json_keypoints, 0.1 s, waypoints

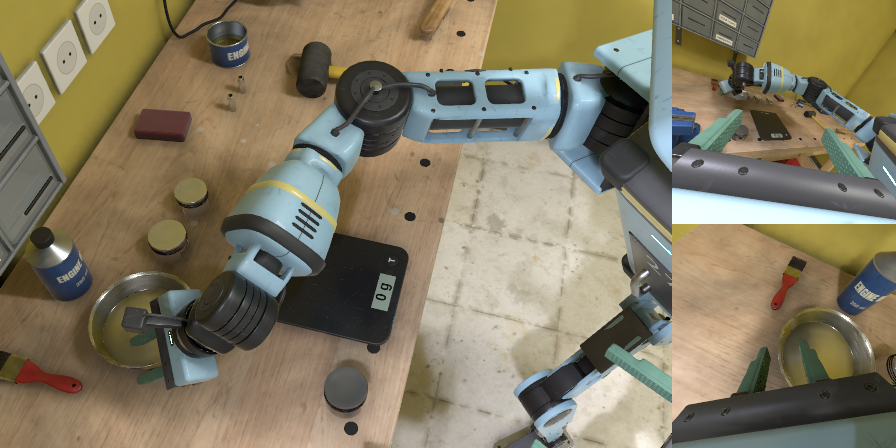R 750 -321 932, 57 -38 -73, -21 -93 32, 40. L 392 36 1133, 27 -96 -7, -94 -28 21, 110. Camera 704 127 1741, -28 -52 -81, -88 48 -1
{"right": {"points": [680.9, -275.3, 1019.2, 755.8, -292.9, 922.3, 743.3, -348.5, 941.4]}, "left": {"points": [359.1, 150.9, 1141.8, 330.6, 17.5, 1147.0, 452.5, 53.8, 1119.8]}}

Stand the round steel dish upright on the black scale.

{"right": {"points": [684.9, -279.9, 1003.1, 760.1, -297.2, 906.3, 747.8, -353.0, 925.4]}, "left": {"points": [359.2, 150.9, 1141.9, 330.7, 17.6, 1147.1, 452.5, 53.8, 1119.9]}}
